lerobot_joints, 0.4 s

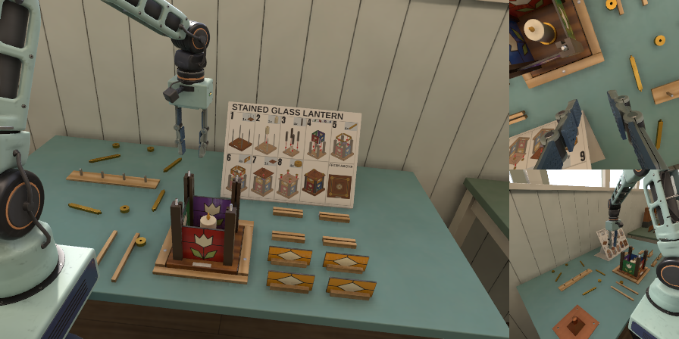R joints 2 21 -30 102 12 61 -32, 445 -211 215, 0 0 -100, 9 100 0, 42. Torso joints 357. Base. Camera -375 -400 657, 86 2 -51, 7 -99 8
{"j1.pos": 2.1, "j2.pos": 21.0, "j3.pos": -30.5, "j4.pos": 101.6, "j5.pos": 11.6, "j6.pos": 60.7, "j7.pos": -31.6, "grip.pos": 30, "t1.pos": 357.2, "forward.pos": 0.0, "left.pos": 0.0, "turn_left.pos": 0.0}

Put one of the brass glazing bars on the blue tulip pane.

{"j1.pos": -0.7, "j2.pos": 32.9, "j3.pos": -26.9, "j4.pos": 92.0, "j5.pos": 16.8, "j6.pos": 58.9, "j7.pos": -21.2, "grip.pos": 30, "t1.pos": 357.2, "forward.pos": 0.0, "left.pos": 0.0, "turn_left.pos": 0.0}
